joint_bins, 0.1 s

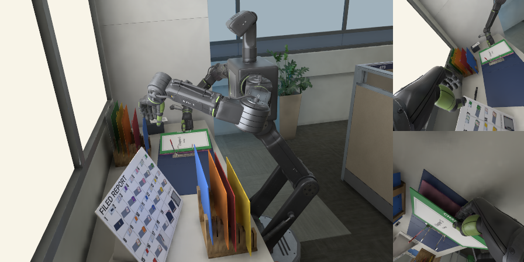R joints 36 78 -79 72 148 -61 50, 340 -403 53, 9 99 -14, 7 -15 -99, 0, tips 16 41 124, 21 53 125, 5 53 125, -13 51 122, -27 56 108. L joints 96 75 -78 99 130 -70 -45, 441 273 392, 9 -23 -97, -34 91 -25, 29, tips 15 -25 124, 21 -69 125, 4 -69 125, -12 -70 122, -27 -72 109. Torso joints 442. Base. Camera 346 1351 775, -4 -92 -38, -99 8 -7

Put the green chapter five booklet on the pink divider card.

133 133 126 142 104 140 149 1 128 128 128 128 128 128 128 128 128 128 128 128 128 128 128 128 128 128 128 128 128 128 77 128 128 128 128 128 128 128 128 128 128 128 128 128 128 128 128 128 128 128
